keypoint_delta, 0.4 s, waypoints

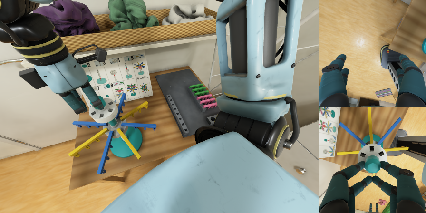R -190 233 177, 0 100 -2, 63 -1 -77, 26, tips 18 -21 131, 19 22 131, -19 5 127, -19 -8 127. L -482 336 -68, 0 100 0, 79 0 62, 112, tips 19 66 131, 19 -66 131, -19 -66 131, -19 66 131. Base. Head -38 54. Camera 572, 0 81 59, 100 0 0

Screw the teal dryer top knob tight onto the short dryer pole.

R498499516538500498457501511t500511497i500481493m500497499r500503499 L501500500499500500499499500 B500500500
